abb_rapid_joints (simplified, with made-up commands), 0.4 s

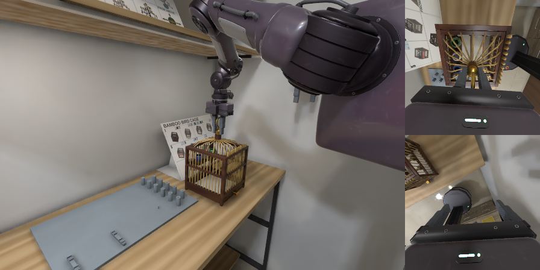R joints -17 139 24 111 -68 41 138, 440 -314 413, 0 0 -100, 0 -100 0, 110. L joints 116 8 -128 77 -62 32 87, 564 61 275, 0 -1 -100, -95 -31 0, 24. Torso joints 830. Base. Camera -112 544 487, 83 -50 -27, -51 -86 4
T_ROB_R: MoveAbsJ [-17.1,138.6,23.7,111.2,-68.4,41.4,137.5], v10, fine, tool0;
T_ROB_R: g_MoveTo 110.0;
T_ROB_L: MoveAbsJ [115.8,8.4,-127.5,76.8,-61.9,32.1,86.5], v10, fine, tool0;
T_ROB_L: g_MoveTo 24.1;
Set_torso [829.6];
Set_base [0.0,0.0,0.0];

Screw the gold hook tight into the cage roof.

T_ROB_R: MoveAbsJ [-17.0,138.6,23.8,111.3,-68.5,41.5,137.6], v10, fine, tool0;
T_ROB_L: MoveAbsJ [116.8,8.2,-128.9,77.7,-60.4,32.7,40.3], v20, fine, tool0;
T_ROB_L: g_MoveTo 0.2;
Set_base [0.0,0.1,0.0];
